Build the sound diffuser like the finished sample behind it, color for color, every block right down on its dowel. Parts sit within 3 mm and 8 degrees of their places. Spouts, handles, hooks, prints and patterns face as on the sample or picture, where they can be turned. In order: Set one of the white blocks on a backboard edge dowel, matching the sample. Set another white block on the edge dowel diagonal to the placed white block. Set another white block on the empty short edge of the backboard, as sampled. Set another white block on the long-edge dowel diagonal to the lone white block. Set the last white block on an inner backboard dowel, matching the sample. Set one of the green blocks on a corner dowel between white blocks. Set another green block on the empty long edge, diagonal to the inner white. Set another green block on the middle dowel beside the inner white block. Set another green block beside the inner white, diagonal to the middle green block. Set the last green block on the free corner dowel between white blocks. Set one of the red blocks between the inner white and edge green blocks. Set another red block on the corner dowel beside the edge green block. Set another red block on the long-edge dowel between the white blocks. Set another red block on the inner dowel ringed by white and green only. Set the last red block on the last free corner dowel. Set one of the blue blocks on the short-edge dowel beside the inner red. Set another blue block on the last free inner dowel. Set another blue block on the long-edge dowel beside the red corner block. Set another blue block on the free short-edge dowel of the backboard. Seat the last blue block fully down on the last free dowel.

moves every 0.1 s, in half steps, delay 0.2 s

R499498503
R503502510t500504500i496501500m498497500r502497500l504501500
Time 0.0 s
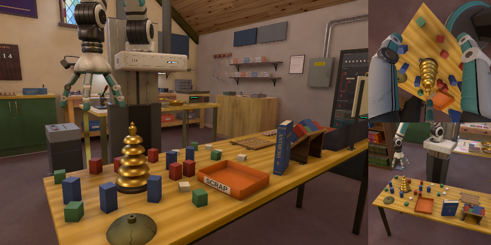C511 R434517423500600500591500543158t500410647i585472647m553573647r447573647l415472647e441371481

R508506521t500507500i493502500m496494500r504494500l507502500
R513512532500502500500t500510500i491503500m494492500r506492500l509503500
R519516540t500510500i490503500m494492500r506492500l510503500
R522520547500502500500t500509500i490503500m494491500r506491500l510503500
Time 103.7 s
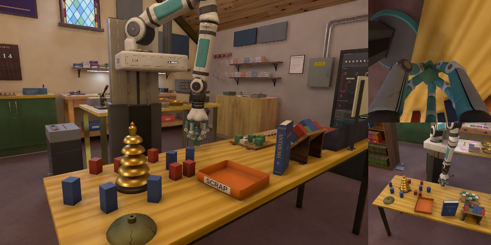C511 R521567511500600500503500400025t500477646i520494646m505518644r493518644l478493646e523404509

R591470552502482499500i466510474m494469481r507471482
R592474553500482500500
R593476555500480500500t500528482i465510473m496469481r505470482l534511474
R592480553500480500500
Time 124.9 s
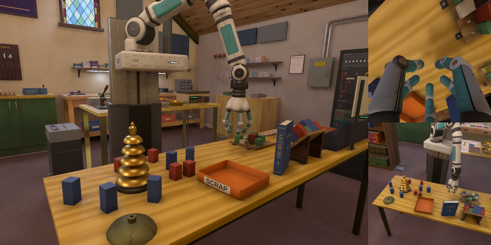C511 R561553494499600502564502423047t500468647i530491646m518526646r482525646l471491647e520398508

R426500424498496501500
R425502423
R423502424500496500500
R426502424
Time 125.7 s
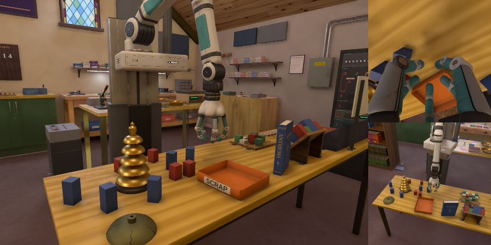C511 R528554460500600501568501427047t500468647i530491646m518526646r481525646l470491647e503395483

R426510424498498501500
R428512428499496498500
R432514433499496498500
R443518441498498501500
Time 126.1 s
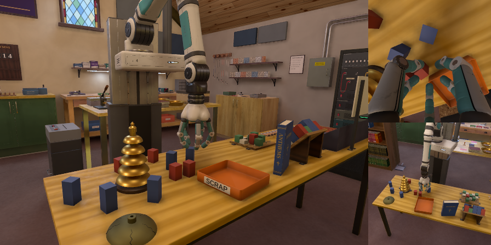C511 R512556443500600501570501429047t500468647i530491646m518526646r481525646l470491647e491397471

R454522455498498501500
R471522472
R484520485
R493512495
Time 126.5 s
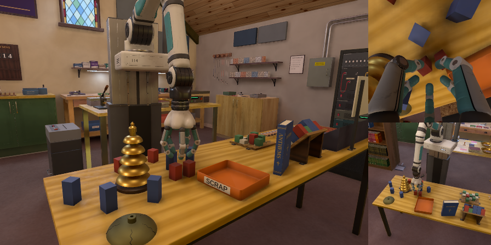C511 R499560430500600501572500430047t500468647i530491646m518526646r481525646l470491647e482402463

R497502499
hold
hold
R498498501500498500500
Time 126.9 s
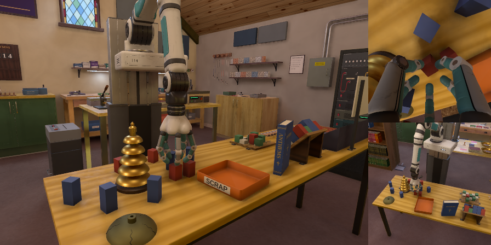C511 R497563428500600500572500430047t500468647i530491646m518526646r481525646l470491647e481405461

hold
R498506501
R499518503
R499522503
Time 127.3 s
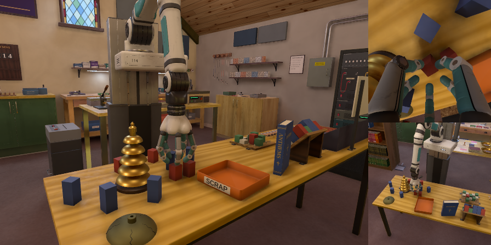C511 R497563428500600500572500431047t500468647i530491646m518526646r481525646l470491647e481405461

R498520501
R499514498t500504500i497501500m499497500r502498500l504501500
R498510501t500505500i496501500m498496500r503497500l505501500
Rt500505500i496501500l505501500
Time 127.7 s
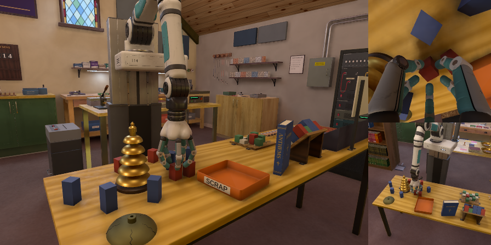C511 R497568428500600500572500431047t500469647i530491646m518526646r481525646l470491647e482409460

R498500501t500505500i496501500m497496500r503496500l506502500
Rt500505500i496501500m497497500r502496500l505502500
Rt500505500i496501500m497496500r502496500l506502500
Rt500500499i495501500m497496500r499500500l506502500
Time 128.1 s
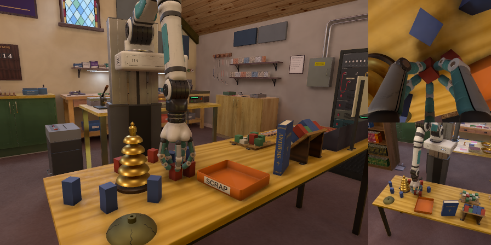C511 R497569428500600500572500431037t500475647i525492646m516522646r485522646l476492647e482410459

Rt500506497i494502497m497495497r504495497l507502496
Rt500516492i480506489m488483489r512483489l521507488
R498488501t500525486i469510478m482474479r519473479l532510476
R499468503t500527483i466511474m481471476r519470476l535510473
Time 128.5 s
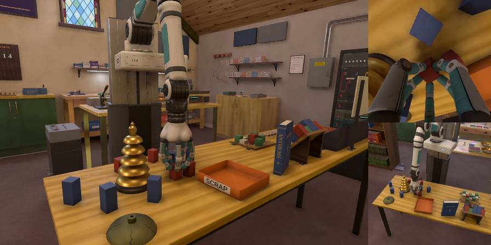C511 R497569428500600500572500431033t500476647i523493647m514520646r486520646l479493647e482410459

R503446505500502500500t500527483i466510475m485472478r515472479
R508430512m489472481r511472481
R519422522500502500500
R534422535500504500500m490472481r510471481
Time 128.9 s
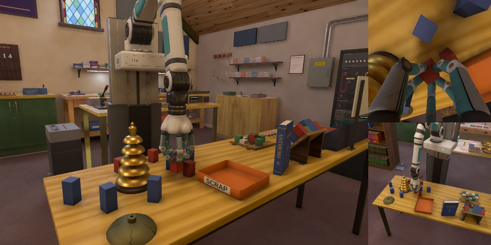C511 R498561429500600500572500430026t500477646i521494645m508519644r492519644l480494646e482405461

R550432549500504500500
R561446562m491471481r509471481
R568462567500504500500
R571476570m492471481r507470481l535509473
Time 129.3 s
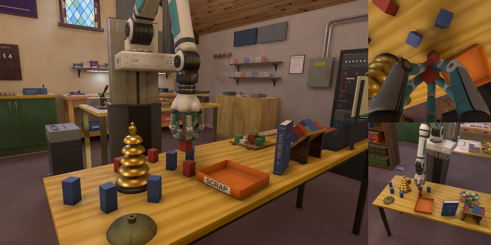C511 R507545438500600500570500429026t500477646i521494645m508519644r492519644l480494646e484391472

R572488572502502499500
R572492572502504499500i466510475m494470481r506470481
R572494572
R572496572502504499500
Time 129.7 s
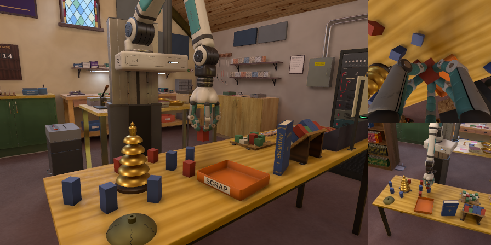C511 R523541453499600500568500427026t500477646i521493645m508518644r492518644l480494646e493386483

R572498572m495470482r505470482l535510473
R574500571499502498500
R574500571499504498500i466511474m496470482r503469482l535510472
R572500572
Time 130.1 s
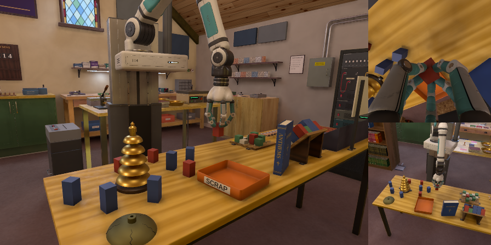C511 R540541469499600500566500425026t500477646i521493645m508518644r492518644l480494646e503386493

R570502573502504499500m497470483r502469483
R572502572
R574504571502502499500m498469483r501469483l535511472
R573506574502504499500
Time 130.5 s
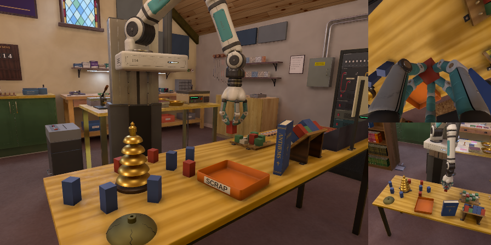C511 R557542485499600500564500423026t500477646i521493645m509518644r491518644l480494646e512389504

R572506572t500528482m499469482l536511471
R572508572499504498500i465511473m500469483r500468483
R571510570
R568512567502502499500
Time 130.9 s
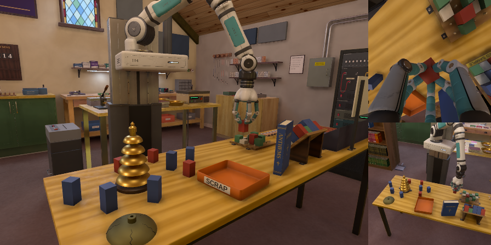C511 R574543500499600500562500422026t500477646i521493645m509518644r491518644l480494646e519394513

R559516558502502499500i465512473m501469483r499468483
R547520548
R532522534499502498500m502468483r498468483
R518520520
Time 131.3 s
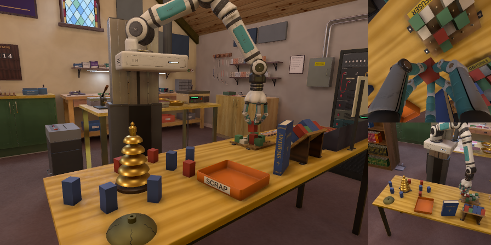C511 R589547514499600500561501421026t500477646i521493645m509518644r491518644l480494646e526403522

R507514510
hold
hold
hold
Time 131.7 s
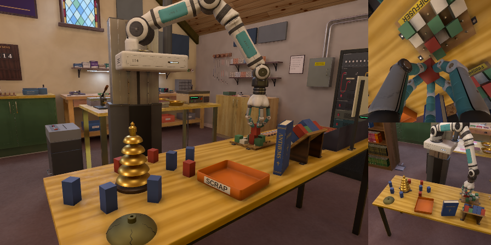C511 R593551518500600500560500420026t500477646i521493645m509518644r491518644l480494646e529409525

R496504502503502501500
R496512502504502503500
R497526499
R498538501m502469484r497469484
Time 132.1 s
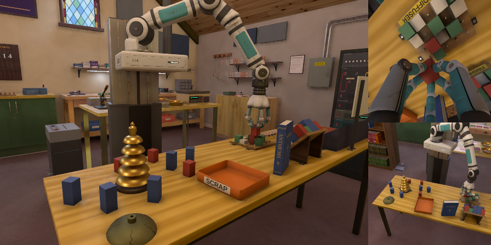C511 R592552518499600501559501420026t500477646i521493645m509518644r491518644l480494646e529409525

R499546503
R501544502
R498532501
R498520501i465511472l536510470
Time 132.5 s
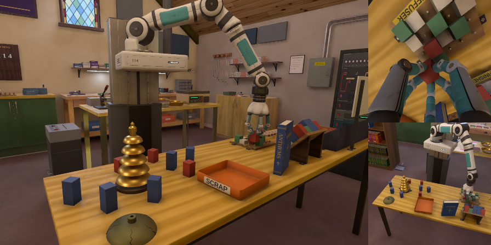C511 R593561518498600501559502420027t500477646i521493645m509518644r491518644l480494646e532416524

R496518502
R495522503
R494530501m503469484l535510472
R494534501
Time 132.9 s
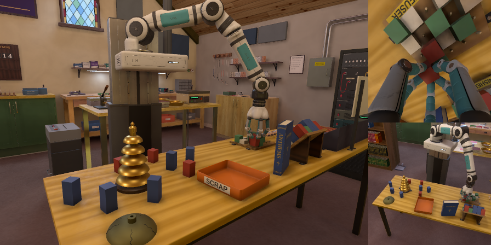C511 R593566518499600501559502420027t500477646i521493645m509518644r491518644l480494646e533421524

R494528501t500527484i467510477m484473478r516473478l534510475
hold
hold
hold
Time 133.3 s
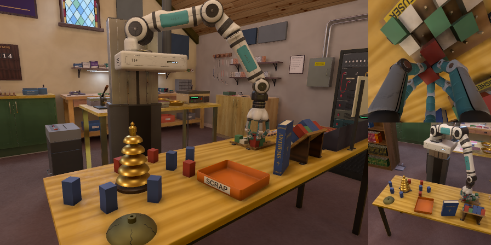C511 R593567518499600501559502420026t500477646i521493645m508518644r492518644l480494646e533423524

R494518501t500521488i474508484m489479485r511479485l527508482
R494512501t500507497i491503496m496492496r504492496l510503495
R496506500500500500500t500499500i500499500m501500500r499500500l500499500
R496502500m501500500
R496500502i500499500m501500500r499500500l500499500
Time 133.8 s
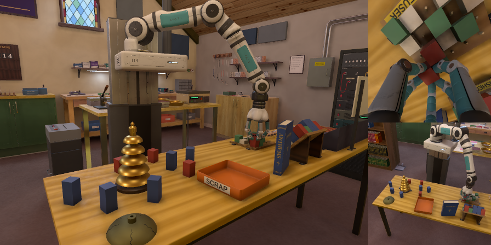C511 R593567518498600502559502420026t500477646i521494645m506519643r493519644l479495646e533423524

R496498502t500500499i501500500m501500500r499500500
R496496500t500498499i503499500m502502500r498502500l499499499
R496490500t500497499i504498500m503503500r498503500l498499499
R496474502t500497500r498503500
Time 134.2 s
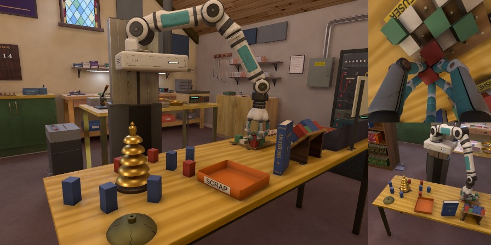C511 R593567518498600502560502420030t500474646i523494645m507520644r492520644l477494646e533423524

R496458500t500499500m502501500r498501500l498499500
R485452487t500499501i501499501m504501502r496501502l497498501
R468458471500498500500t500497501i503499501m507502502r494502502l495497501
R449468454500496500500i503499501m507503502r494503502
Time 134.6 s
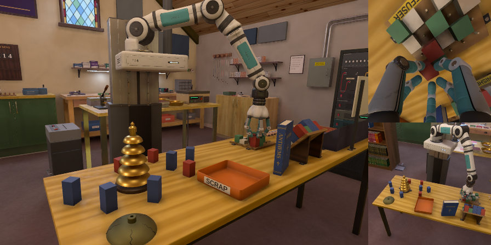C511 R593563518499600502559502420037t500471646i526492645m510523644r490523644l475493645e532418524

R435476438500496500500i503499501r495502501
R427482431500496500500
R425488427500494500500m502501501
R423492426498494501500
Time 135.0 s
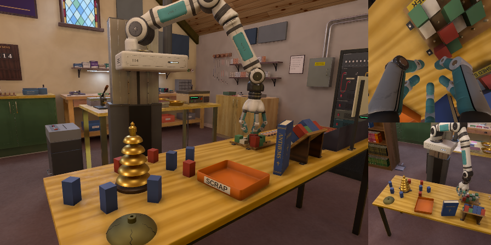C511 R583555508499600502561502421045t500469647i529491646m517525646r483525646l471490646e528408518

R422494424498496501500
R422494424500496500500
R422496424500494500500
R423498426497494499500
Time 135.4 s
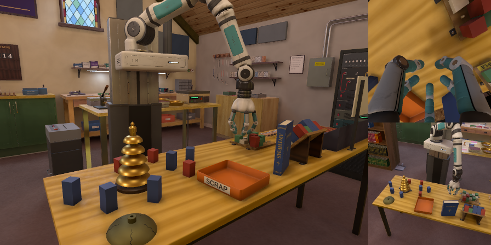C511 R566554492499600501564502423047t500469647i530490647m519526647r482525646l470490647e521401507

R423500426497496499500
R423500426498496501500
R423502426498496501500
R423504426500494500500
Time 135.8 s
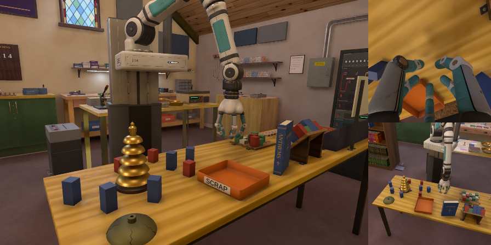C511 R549553475500600501567501426047t500469647i530490647m519526647r482525646l470490647e514397495

R422504424500494500500
R423508426498496501500
R423510428498496501500
R426512429497496499500
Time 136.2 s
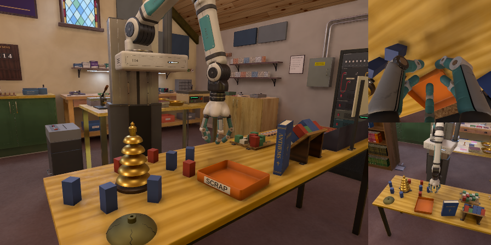C511 R532554458500600501570501429047t500469647i530490647m519526647r482525646l470490647e504397483

R430514432497496499500
R440520444500496500500
R454522455500496500500
R469522473
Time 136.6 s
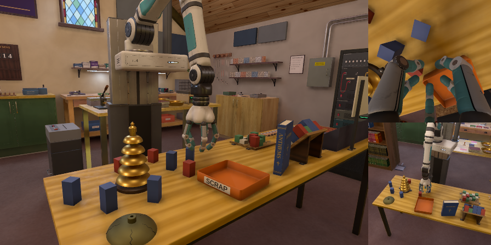C511 R516558443500600500572500431047t500469647i530490647m519526647r482525646l470490647e494400472

R482520486
R493512495
R497502499
hold
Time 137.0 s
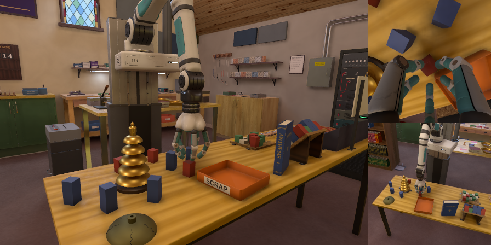C511 R509563436500600501574500432047t500469647i530490647m519526647r482525646l470490647e490405466

R498498501
R498500501
R498510501
R498522501
R498524501
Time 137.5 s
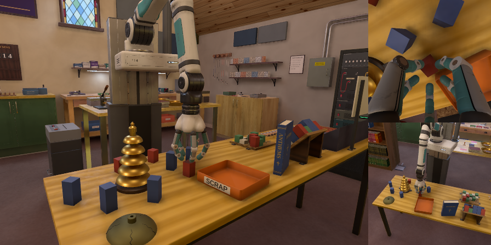C511 R509563436500600500574500432047t500469647i530490647m519526647r482525646l470490647e490405466

R498518501t500502500i498500500m499498500r500499500l501501500
R498510501t500505500i495501500m497495500r502497500l505502500
R498506501t500505500
R498502501t500505500i495502500m497495500r503497500l505501500
